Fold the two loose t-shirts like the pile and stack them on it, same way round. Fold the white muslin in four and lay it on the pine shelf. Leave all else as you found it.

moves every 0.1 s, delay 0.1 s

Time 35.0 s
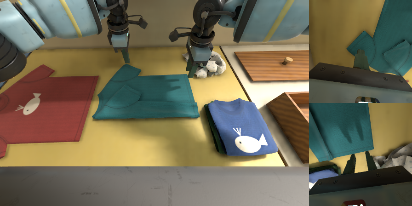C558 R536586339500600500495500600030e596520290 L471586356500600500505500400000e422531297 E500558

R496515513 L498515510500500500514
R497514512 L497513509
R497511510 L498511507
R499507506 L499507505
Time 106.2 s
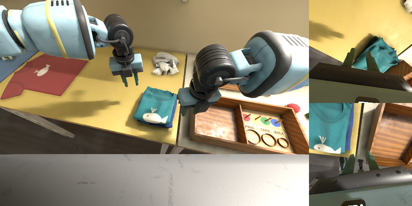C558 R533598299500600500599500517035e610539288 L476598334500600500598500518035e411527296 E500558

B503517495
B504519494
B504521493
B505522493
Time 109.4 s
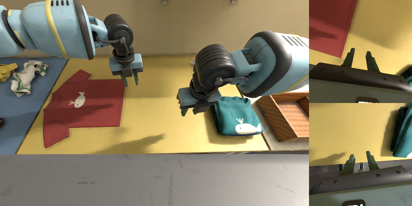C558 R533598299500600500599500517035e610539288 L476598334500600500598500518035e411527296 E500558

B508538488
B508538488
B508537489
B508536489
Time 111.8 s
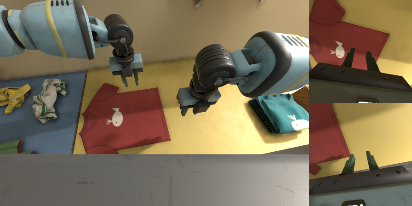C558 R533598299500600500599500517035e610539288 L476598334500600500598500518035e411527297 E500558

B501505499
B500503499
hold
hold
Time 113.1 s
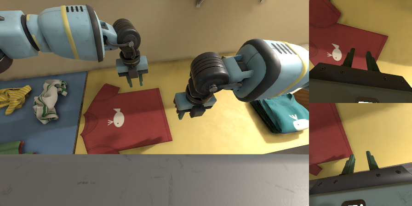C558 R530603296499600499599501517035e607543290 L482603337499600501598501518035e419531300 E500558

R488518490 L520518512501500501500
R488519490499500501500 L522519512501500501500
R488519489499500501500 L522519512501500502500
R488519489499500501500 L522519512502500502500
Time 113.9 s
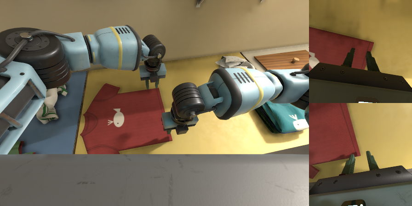C558 R520619287497600496598504518035e598554293 L499619348495600503598504518035e444544302 E500558

R492512493 L513512508501500501500
R494509495499500501500 L510509506
R497505497 L505505503501500500500
hold
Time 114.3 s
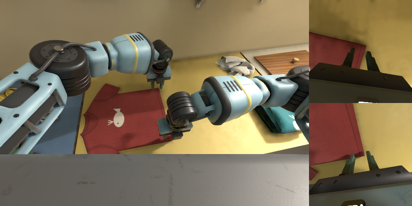C558 R517624285496600496598505518035e595557294 L505624351494600504598505518035e452547301 E500558

hold
L500499500
hold
hold
R500504500 L499505500
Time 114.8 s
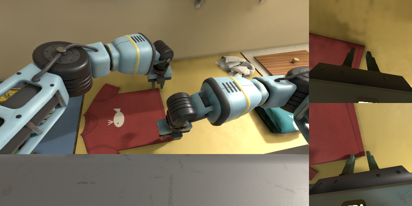C558 R517624285495600495598505518035e595557294 L505624351494600504598505518035e452547301 E500558

R499509500 L498509500
R499511499 L497512500
R499509499 L498511501
R499506500
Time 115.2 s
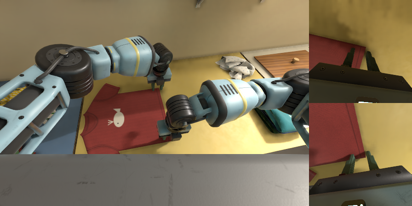C558 R516627284495600495598505518035e595560293 L504627351494600504598505518035e452550300 E500558

L500501500
hold
hold
L500501500
R501501500 L500502500
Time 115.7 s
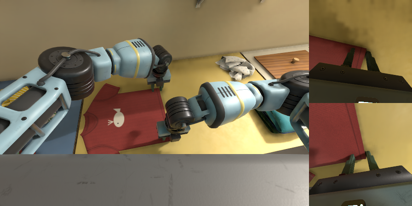C558 R516628284495600495598505518035e595560293 L504628351494600504598505518035e452550300 E500558

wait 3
R500501500 L500501500
R500502500 L500502500
hold
hold
R499502500500500500495 L499502500500500500495
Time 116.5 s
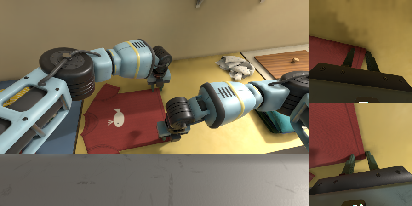C558 R516629285495600496598505518035e595560293 L504629351494600504598505518035e452550300 E500558

R498502499500500500490 L498502499500500500491
R497502499 L497502499
R497502499500500500495 L497502500500500500493
R497502499 L497502500
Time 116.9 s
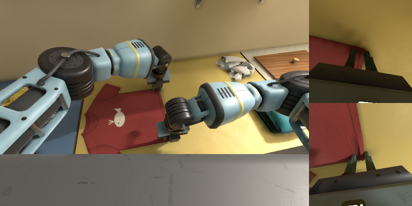C558 R515629284495600496598505518025e594561293 L503629351494600505598505518026e451550301 E500558

R498502499500500500496 L497502500500500500497
R497502500 L497502500
R498502500499499499495 L497502500500500500495
R497502499 L497502500
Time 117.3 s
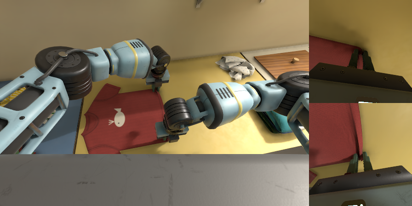C558 R514629284495600496598506518011e593561294 L502629351494600505598505518011e450550301 E500558

R498502499500500500495 L497502500500500500495
R497502499500500500495 L496502500500500500495
R497502499 L496502500
hold
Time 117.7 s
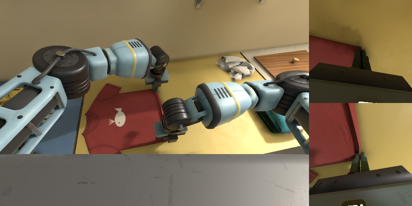C558 R513629284495600496598505518004e591561294 L501629350494600505598505518004e448550301 E500558

L498502500
R499502499
hold
hold
hold
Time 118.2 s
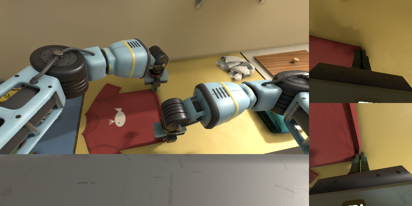C558 R513629284495600496598505518004e591561294 L500629350494600505598505518004e448549301 E500558

R499501500 L499501500
R498496500 L498496500
R497490499499500501500 L497490500501500499500
R496484499500500502500e501490503 L497484500
R497481499500500502500e501487503 L497481499502500499500
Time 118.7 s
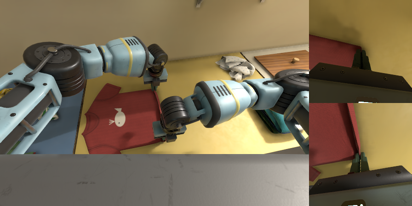C558 R512624284494600496598507518004e591559295 L499625350495600506598504518004e445546302 E500558

R497479500 L497478499
R496476500499500501500 L496476500502500500500
R495474499499500502500 L496474500502500499500
R495471500500500503500 L495472500502500499500
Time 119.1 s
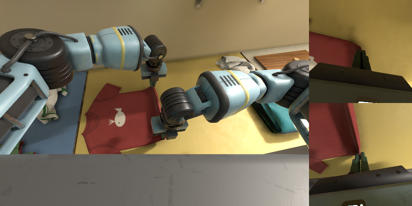C558 R510614283492600495598509518004e591553296 L498614350496600509598503518004e440540302 E500558

R495470500500500503500 L495470500502500499500
R496468500499500503500 L496468500502500499500e490479499
R497466501499500503500 L497466501502500498500e491476498
R497464502500500504500 L497464501502500498500e489479497
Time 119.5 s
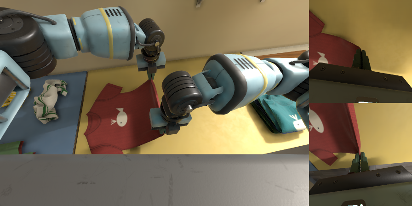C558 R508600283487599495597514518004e592547296 L496601350498599512598500518004e435530302 E500558

R497463502500500505500 L498463502503500498500e490482497
R499463502500500505500 L499463503503500497500e491481497
R500462504500501506500 L500461504503501497500
R501462505499501506500 L501462504502501497500
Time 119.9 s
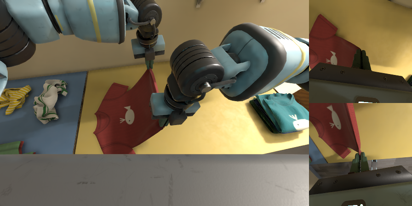C558 R508584285479598495596521517004e596539295 L495584351502599517598495517004e431522300 E500558

R502461505499500507500 L503461505502500496500
R504462506500500507500 L503461506503500496500
R505462506500500507500e516485492 L505462506503500496500
R506463505500500507500 L506462505502500497500
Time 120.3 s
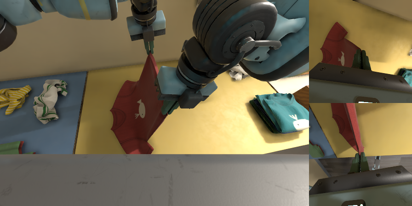C558 R509569287470595495594530517004e600535293 L497569353507598520598490517004e430517299 E500558

R507464505499500506500 L507464505502500497500
R508465505499500505500 L508465505503500497500
R509467505500500505500 L509467505503500497500
R510469504500500504500 L511468504502501497500
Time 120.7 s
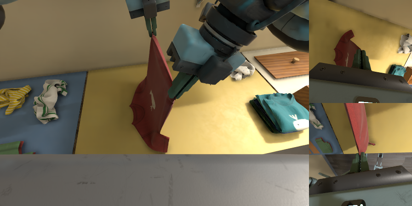C558 R513551289461592494590539517004e607528289 L500552355512596524597484516004e433509296 E500558

R511471503499500503500 L512471503502501498500
R511473503499500503500 L511473503502500499500
R510475503500500503500 L510475503502500499500
R510477503500500503500 L510476503502500498500
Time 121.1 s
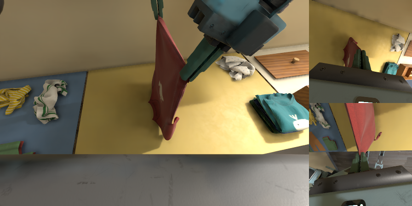C558 R517541290457590493589543517004e609526287 L505541357514596526597481515004e438506295 E500558

R509479502 L509479502
R508482502499500502500 L508482502501500499500
R507485502 L507484502
R506488502500500501500 L506487502501500499500
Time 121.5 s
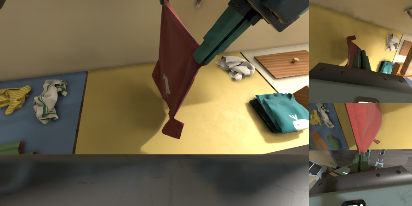C558 R521532291454589493587546516004e612523285 L508532358516595528597479515004e444503294 E500558

R503492501 L504492501
hold
hold
hold
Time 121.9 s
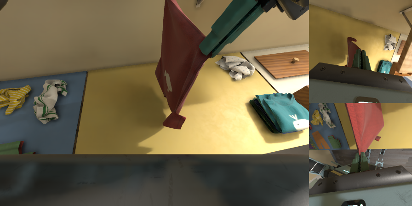C558 R522529291454588493587547517004e612522284 L510529358517594528597478515004e447502293 E500558

hold
hold
hold
hold
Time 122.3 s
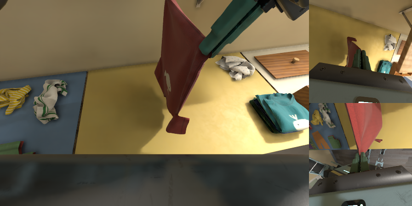C558 R522529291454588493587547517004e612522284 L510529358517594528597478515004e447502293 E500558

hold
hold
hold
hold
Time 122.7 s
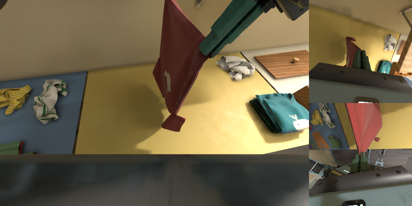C558 R522529291454588493587547517004e612522284 L510529358517594528597478515004e447502293 E500558

hold
hold
hold
hold
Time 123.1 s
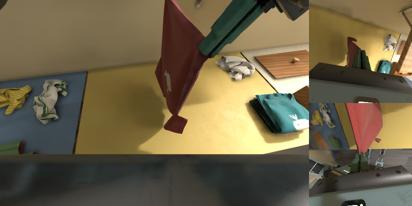C558 R522529291454588493587547517004e612522284 L510529358517594528597478515004e447502293 E500558

hold
hold
hold
hold
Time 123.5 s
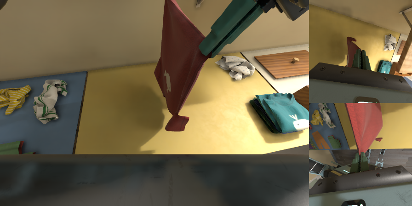C558 R522529291454588493587547517004e612522284 L510529358517594528597478515004e447502293 E500558

hold
hold
hold
hold
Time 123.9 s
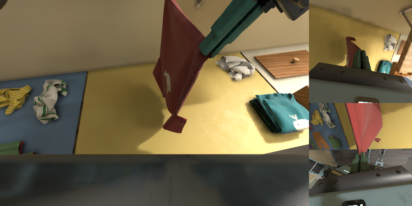C558 R522529291454588493587547517004e612522284 L510529358517594528597478515004e447502293 E500558

hold
hold
hold
hold
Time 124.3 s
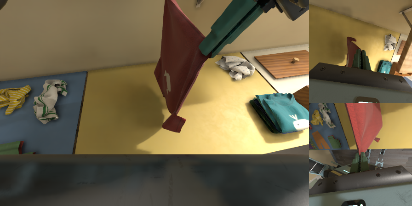C558 R522529291454588493587547517004e612522284 L510529358517594528597478515004e447502293 E500558

hold
hold
hold
hold
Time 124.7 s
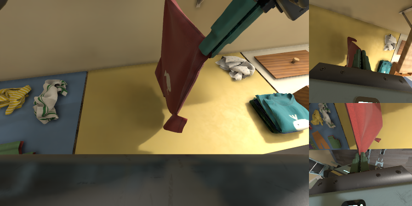C558 R522529291454588493587547517004e612522284 L510529358517594528597478515004e447502293 E500558

hold
hold
hold
hold
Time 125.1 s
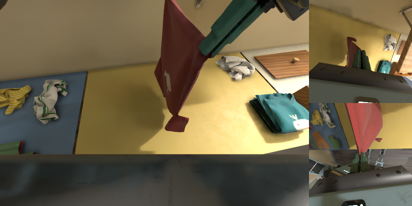C558 R522529291454588493587547517004e612522284 L510529358517594528597478515004e447502293 E500558

hold
hold
hold
hold
hold
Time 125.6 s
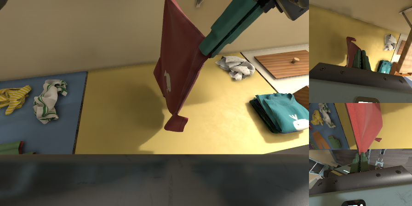C558 R522529291454588493587547517004e612522284 L510529358517594528597478515004e447502293 E500558

hold
hold
hold
hold
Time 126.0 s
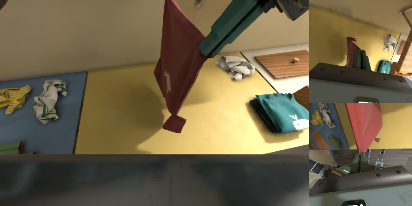C558 R522529291454588493587547517004e612522284 L510529358517594528597478515004e447502293 E500558

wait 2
R505499501 L503500501500500498500
R510499501 L507499501501500496500
R514499502 L510499502501501495500
R517498502 L512498502501501495500
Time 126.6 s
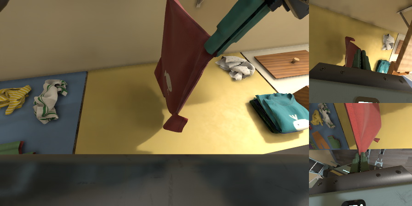C558 R525529292454588493587547517004e614523283 L512529358521593529595474514004e447502293 E500558

R519499503 L514499502501501494500
R519501503 L515499502501501492500
R515507502 L516500502501501491500
R507513501 L515502503501501492500
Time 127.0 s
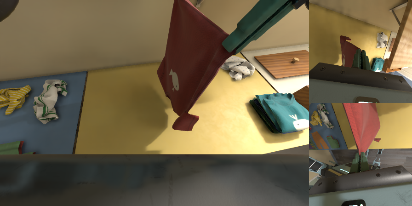C558 R533530293454588493587547517004e620526279 L519529359532590530592463512004e447504294 E500558

R494516499 L509510501501501494500
R483516497e495501505 L500516500500500496500
R476517496 L486519499499500500500
R475517496 L476519497498500504500
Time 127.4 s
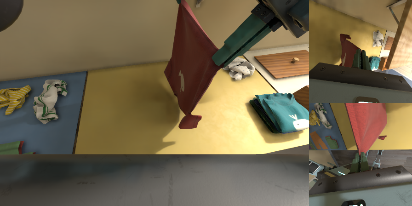C558 R529536292454588493587547517004e619527280 L520533359537588530590458512004e444507295 E500558

R475518495 L472520495498500506500
R476517495500500499500 L472519494498499507500
R476518495 L473520494498499507500e480500499
R477520495500500498500 L474521494498500506500e479501498
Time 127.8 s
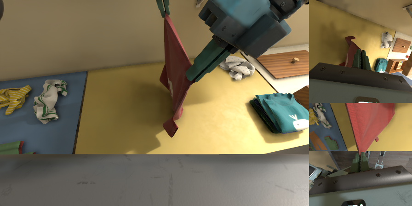C558 R518544290455589493587546517004e613528285 L508542357529592528593467513004e434509296 E500558

R478521495501500498500 L475521494498500505500
R479520494501500498500 L476522495498500504500
R481520494500500497500 L478522495498500503500
R482520494500500497500 L480522494498500502500
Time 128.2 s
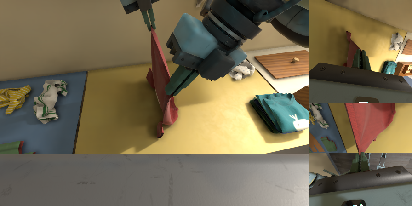C558 R508554288459591494589542517004e604530291 L496553355522594525596474514004e423511296 E500558

R483520495501500497500 L482521494498500502500
R485519495501500497500 L484520495498500502500
R486517496 L485519495498500501500
R487516496500500498500 L486518495498500501500
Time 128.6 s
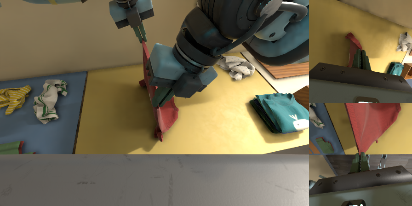C558 R501561286462592494591538517004e598531294 L490561353520595523596477515004e418514296 E500558

R489515496500501497500 L487516496
R490513497 L489514497499500501500
R491511497501500498500 L491512497499500501500
R493508498 L493509497499500501500
